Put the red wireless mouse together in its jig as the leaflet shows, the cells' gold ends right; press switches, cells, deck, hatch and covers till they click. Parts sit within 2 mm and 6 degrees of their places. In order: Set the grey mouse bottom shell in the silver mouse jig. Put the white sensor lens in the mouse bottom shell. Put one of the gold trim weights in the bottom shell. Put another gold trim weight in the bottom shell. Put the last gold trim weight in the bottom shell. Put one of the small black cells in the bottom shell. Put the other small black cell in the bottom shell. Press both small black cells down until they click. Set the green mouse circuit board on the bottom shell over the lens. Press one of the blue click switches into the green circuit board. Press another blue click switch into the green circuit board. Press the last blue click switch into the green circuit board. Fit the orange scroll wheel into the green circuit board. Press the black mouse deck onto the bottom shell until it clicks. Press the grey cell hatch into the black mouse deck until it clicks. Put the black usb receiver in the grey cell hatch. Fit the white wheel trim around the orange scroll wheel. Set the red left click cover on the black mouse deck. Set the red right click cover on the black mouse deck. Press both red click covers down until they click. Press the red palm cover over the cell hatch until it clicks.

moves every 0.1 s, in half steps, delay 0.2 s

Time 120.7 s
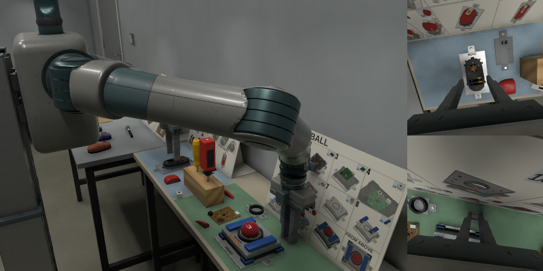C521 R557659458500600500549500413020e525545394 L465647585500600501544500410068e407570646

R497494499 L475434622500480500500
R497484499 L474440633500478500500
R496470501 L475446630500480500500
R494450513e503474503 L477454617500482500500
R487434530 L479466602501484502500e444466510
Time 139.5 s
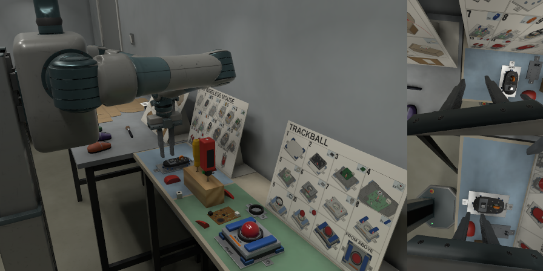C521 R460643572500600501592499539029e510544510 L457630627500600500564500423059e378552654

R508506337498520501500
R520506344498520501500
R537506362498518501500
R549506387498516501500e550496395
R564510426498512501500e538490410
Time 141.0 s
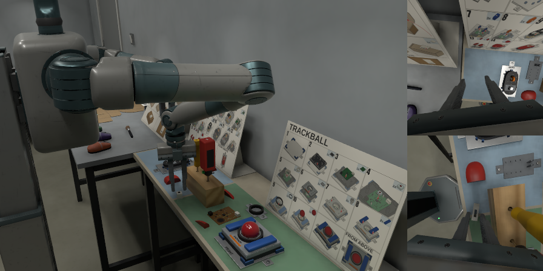C521 R474653523500600500599500515029e530547473 L457630627500600500564500423059e377552654

R499508498
R499514498
R499516498
R499516498
R499516498
R499514498
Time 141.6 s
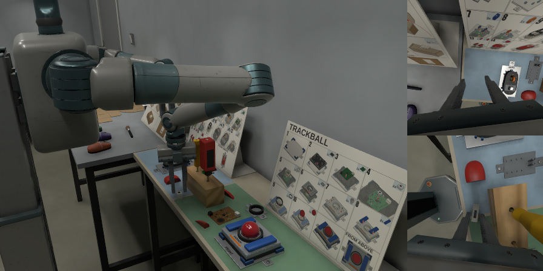C521 R474656524500600500599500514029e530549473 L457630627500600500564500423059e378552654

R499512498
R499508498
R499504498500500500481
hold
R499500496
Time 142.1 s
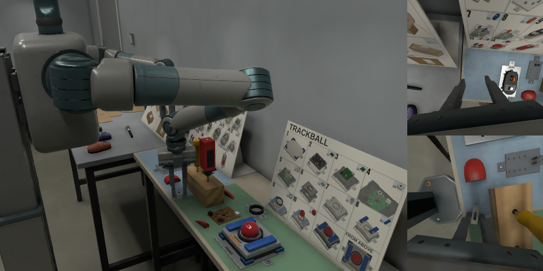C521 R474658524500600500599500514029e530551473 L457630627500600500564500423059e378552654

hold
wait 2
R499494498
R499484498
R499470498
R497444499502502499500e504452501
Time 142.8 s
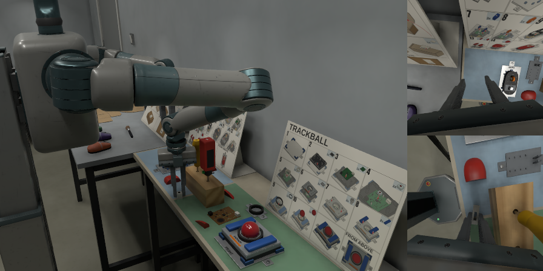C521 R474658523500600500599500514019e530551473 L457630627500600500564500423059e378552654

R497418499500506500500e504434501
R499402503500516500500
R498400513500528500500
R498418539500540500500
R498442570500548500500
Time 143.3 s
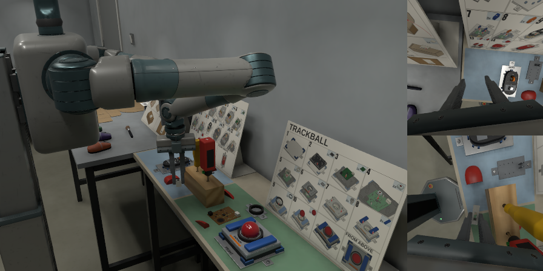C521 R474642524500600500600500506019e531539472 L457630627500600500564500423059e377553655

R497468600498558501500
R498484621500564500500e467506585
R494496630500568500500e462514590
R496500634502568499500
R495506632502568499500
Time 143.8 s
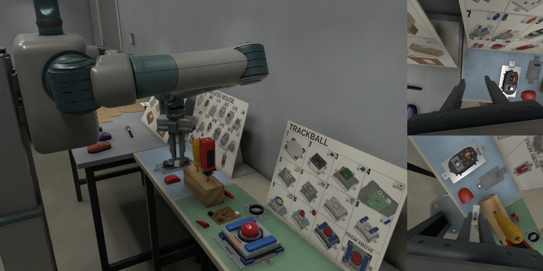C521 R474634542500600499595500469019e528536482 L457630627500600500564500423059e377553655

R495510632504568499500
R498514627504568499500
R496518623504564499500e440532585
R498522610502556499500
R498528595501546497500
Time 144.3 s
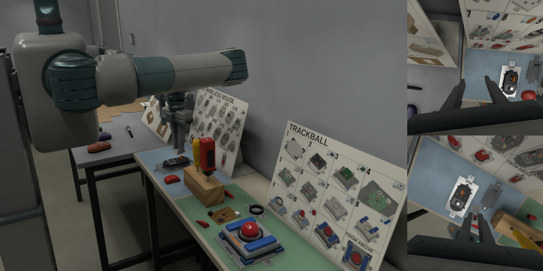C521 R473636571499600499568500427019e517542501 L457630627500600500564500423059e378552654

R498536566502534499500
R499542542503522497500
R502540518
R500530506504504499500
R501516497502502499500
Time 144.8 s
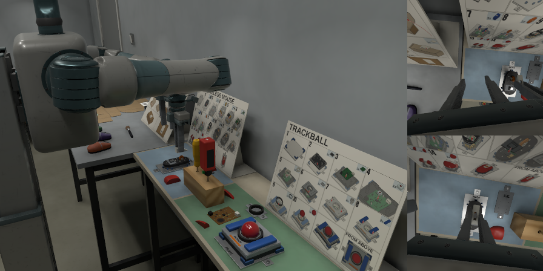C521 R472644588500600499544499410019e505550515 L457630627500600500564500423059e378552654

hold
hold
hold
R499502498
R497504499
R497508499
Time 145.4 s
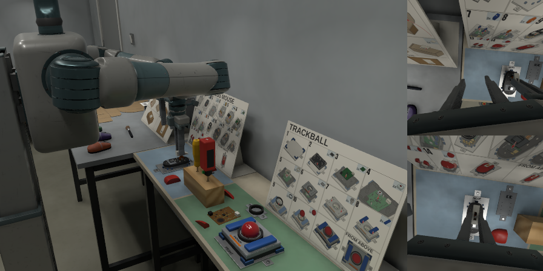C521 R473647588500600500543500410019e505552514 L457630627500600500564500423059e378552654

R497512499
R499516496
R499518496
R499520496
R499524496
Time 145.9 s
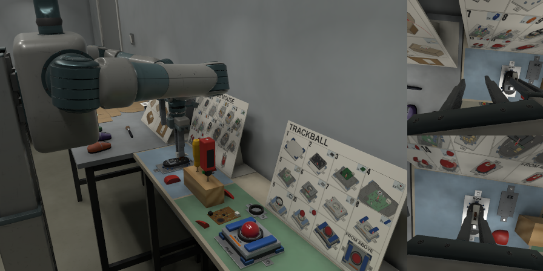C521 R472648588500600500543500410019e505553515 L457630627500600500564500423059e378552654

R499526496
R499530496
hold
hold
R501528496
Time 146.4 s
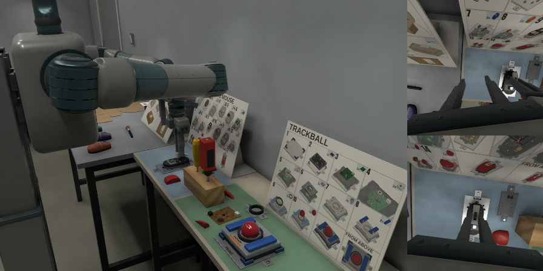C521 R472649589501600500543500410019e504553515 L457630627500600500564500423059e378552654

hold
hold
R501532496
R501536496
R501540496
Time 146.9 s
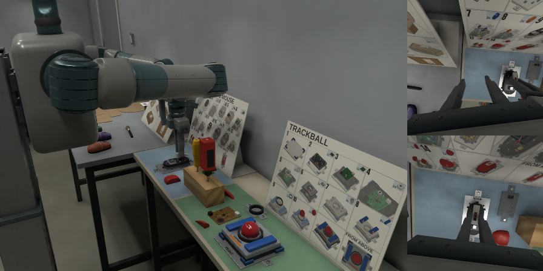C521 R472649589501600500543500410019e504554515 L457630627500600500564500423059e378552654

R501540496
R499534496
Re494514502
R499526496501500502500
hold
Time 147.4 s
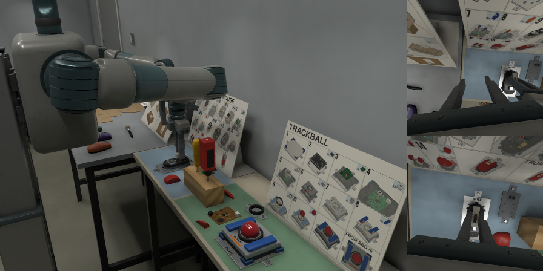C521 R473652589501600500543500410019e504556515 L457630627500600500564500423059e378552654

hold
R499508496
R499496496
R499492496
hold
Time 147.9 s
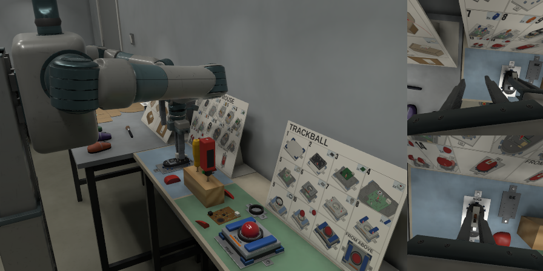C521 R472652589500600500543500410018e504555515 L457630627500600500564500423059e378553654

R498494494499500503500
R498496494499498504500
hold
R499500498499498503500
R499502498
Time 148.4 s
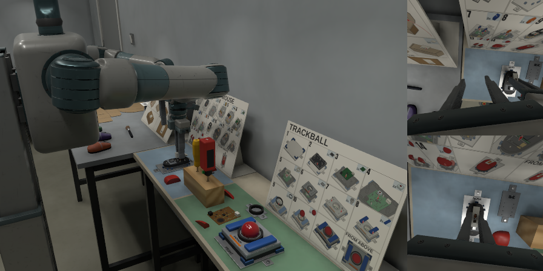C521 R472651588498600499544500410018e505554515 L457630627500600500564500423059e378552655

R497502499
R497506499
R499508498
hold
R499504496500502500500
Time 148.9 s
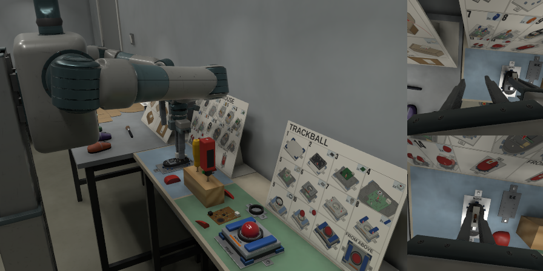C521 R472652588498600499544500410018e504555515 L457630627500600500564500423059e378552655

hold
R499502496
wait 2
R497498497
R497494497
hold
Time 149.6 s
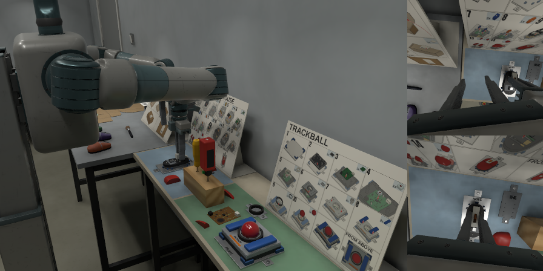C521 R473652588498600499543500410018e504556515 L457630627500600500564500423059e378552655

hold
hold
R496498495501498502500
hold
hold
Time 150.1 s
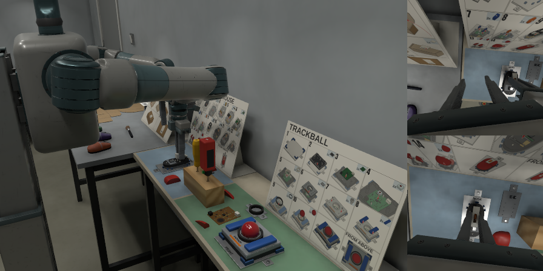C521 R472652588498600499543500410018e504556515 L457630627500600500564500423059e378552655

R497502497
R499504498
hold
R499502498500502500500
hold
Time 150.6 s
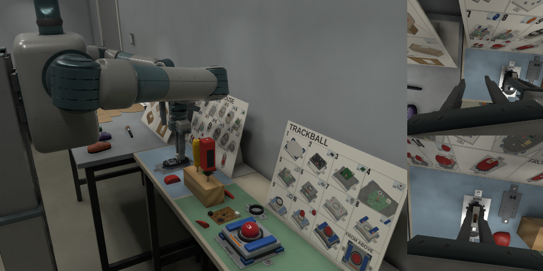C521 R472652588497600499544500410018e504556514 L457630627500600500564500423059e378552654

R499502496
hold
hold
R499498496
R499494496
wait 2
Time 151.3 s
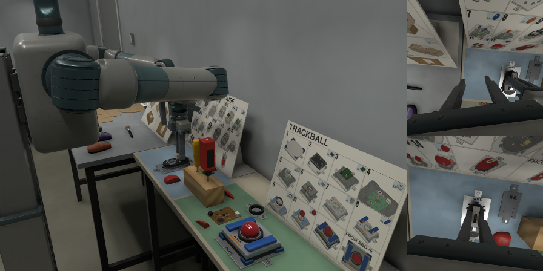C521 R472652588497600499543500410018e504556514 L457630627500600500564500423059e378552655

R497496497
R496496495
R496498495
hold
R497502497
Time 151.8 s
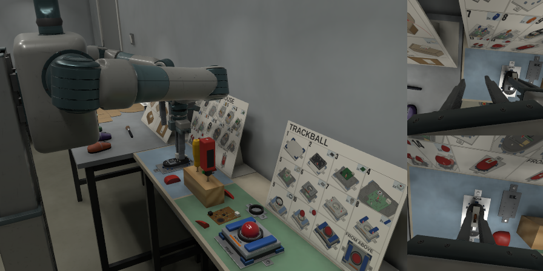C521 R472652588497600499543500410018e504556514 L457630627500600500564500423059e378552655

R497504499
R497506499
R499504498
hold
hold
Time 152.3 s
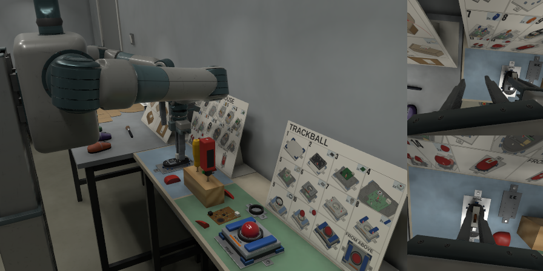C521 R472652588497600499543500410018e504556514 L457630627500600500564500423059e378552655

R499500498
R499496498
R499494498
R501490497
R501480497
R503472497
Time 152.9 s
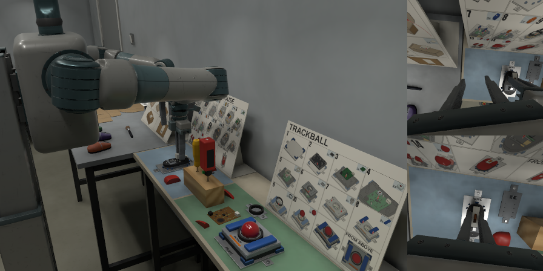C521 R473652588497600499543500410018e504556514 L457630627500600500564500423059e378552654

R511464488500502500500e511474494
R524464477500504500500
R548474455500510500500
R570492433499514498500
R594506414499518498500
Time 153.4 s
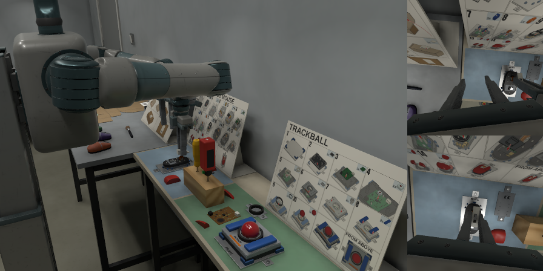C521 R476646586497600499541500409018e508551511 L457630627500600500564500423059e378552654

R605516402499522498500e565498405
R607522402501522497500e561496404
R602524406501522497500
R590528416499520498500
R576532429499516498500
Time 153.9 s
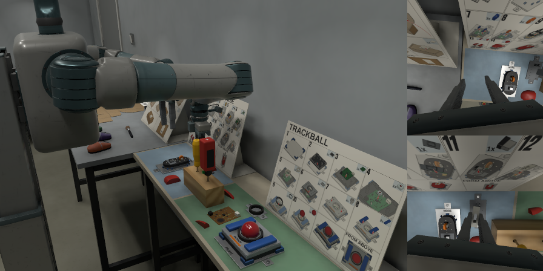C521 R496649569499600500529500404018e520550495 L458630627500600500564500423059e378552654

R553540449499512498500
R532546468
R514540485499504498500
R504528494
R499516498
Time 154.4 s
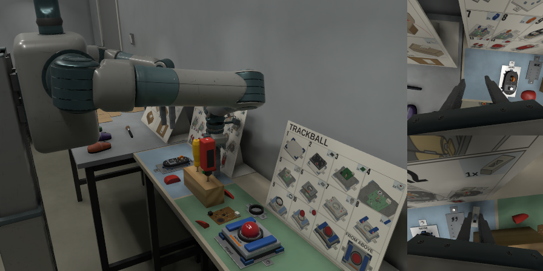C521 R509657557499600500519500402018e527553481 L457630627500600500564500423059e377552654

R499508498
hold
R499500498502500499511
hold
R499500498
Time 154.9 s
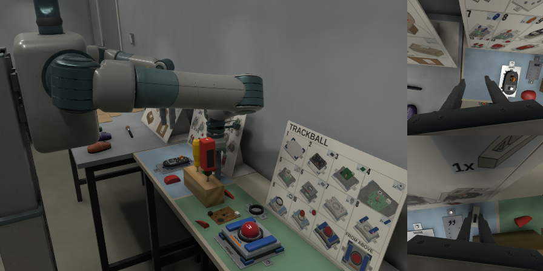C521 R509660557500600500519500402018e526556482 L457630627500600500564500423059e377552654

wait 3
R499498498
R497494497
R495492497
R495488497
R495490497
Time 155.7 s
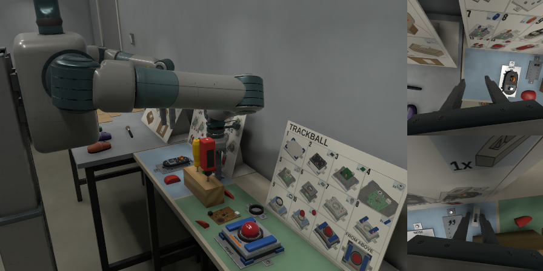C521 R509660557500600500518500402029e526556481 L457630627500600500564500423059e377552654

R497492497
Re498494507
hold
hold
hold
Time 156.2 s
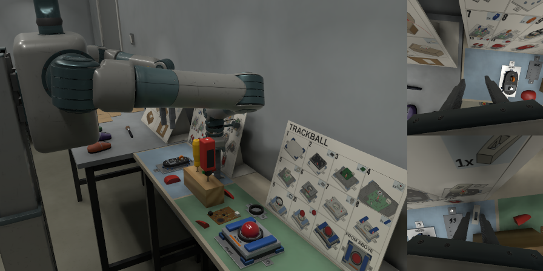C521 R509659557500600500518500402029e526555481 L457630627500600500564500423059e377552654

R499498496
R498498494500498500481
R500500494
hold
hold
hold
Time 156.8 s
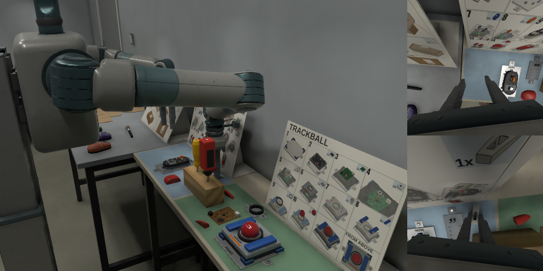C521 R509659556500600500519500402018e526554481 L457630627500600500564500423059e377552654

hold
R499496496
R499486496
R497474499
R491454505501498502500
R482442514500496500500
R457440535500490500500
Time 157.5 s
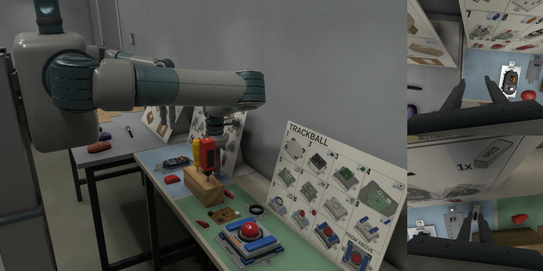C521 R509656556500600500519500402019e527553481 L457630627500600500564500423059e378552654

R431448559500486500500e473476566
R406460579498482501500e457484592
R395466591500480500500e445488607
R392472594500478500500
R397476589502478499500
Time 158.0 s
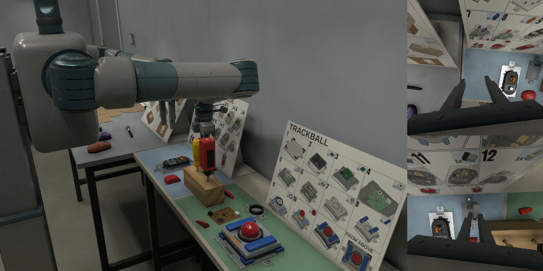C521 R497646567500600500528500404019e523548490 L457630627500600500564500423059e377552654

R406482579503480501500
R419492567503484501500
R438508550502488499500
R458520533
R478524518502496499500
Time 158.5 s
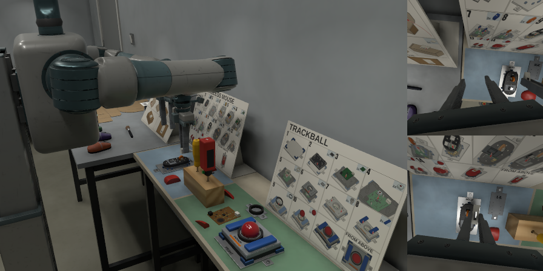C521 R476642585499600500541500409019e510548509 L457630627500600500564500423059e378553655

R491522505e485516513
R497514499e492510507
R499506498500500500500e494502506
hold
hold
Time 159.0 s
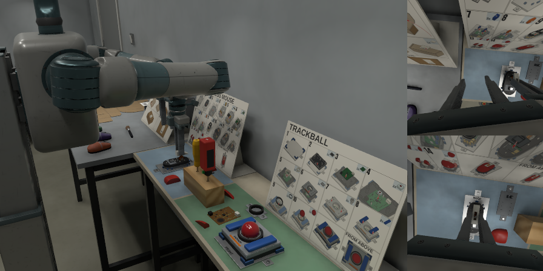C521 R472647588500600500544500410019e505551514 L457630627500600500564500423059e378552654

hold
R499500496
R499502496501498497500
R499504496
R499504496
R499502498500500500500
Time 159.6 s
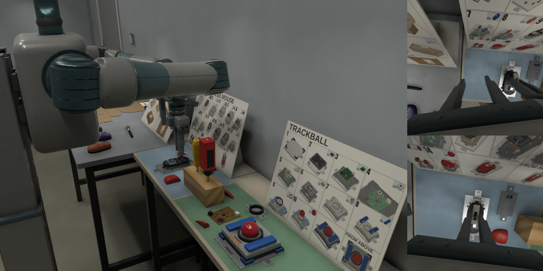C521 R472647588500600500544500410019e505551515 L457630627500600500564500423059e378552654

hold
hold
hold
R499500496
R499502496
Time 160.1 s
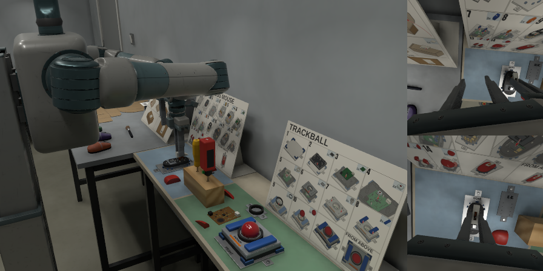C521 R472648588501600500544500410019e505552515 L457630627500600500564500423059e378552655

R499504496
R499506496
R499506496
R499508496
R499508498
R499508498
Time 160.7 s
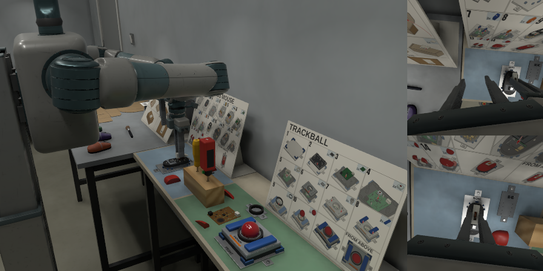C521 R472649588501600500544500410019e505553515 L457630627500600500564500423059e378552655

R499508498
R499512498
R499514498
R499518498
hold
